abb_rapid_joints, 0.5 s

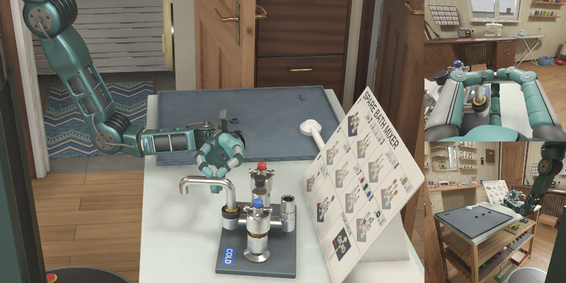R joints 15 17 85 -104 -50 -156, 474 -341 157, -21 -98 -1, -84 18 -50, 14, tips 0 -11 146, 10 6 149, -20 12 153. Torso joints 605. Base. Camera 467 -1632 956, 0 88 -48, 100 -1 -1
MoveAbsJ [15.0,16.9,84.9,-104.5,-49.6,-155.6], vmax, fine, tool0;
g_MoveTo 14.2;
Set_thumb [0.0,-11.1,146.0];
Set_index [10.2,5.9,148.5];
Set_middle [-20.1,11.6,152.5];
Set_torso [605.2];
Set_base [0.0,0.0,0.0];

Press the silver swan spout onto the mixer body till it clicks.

MoveAbsJ [15.0,16.9,85.7,-104.1,-49.1,-156.4], vmax, fine, tool0;
g_MoveTo 0.5;
Set_thumb [0.0,1.0,138.3];
Set_index [-13.1,-7.4,129.4];
Set_middle [15.9,-9.2,126.0];
